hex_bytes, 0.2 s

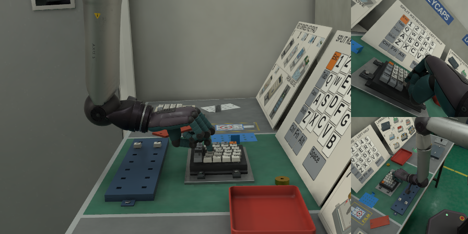R 52 297 910, 59 81 -3, 81 -59 -6, 0, tips 21 44 80, 17 50 125, 6 43 75, -10 40 66, -22 38 60. Base. Camera 341, -1 24 97, 100 5 0

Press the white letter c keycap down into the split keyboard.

7FE8AF7A17ED7FC7F8FFF8008008008008008008008008008008008008008008007FC801801
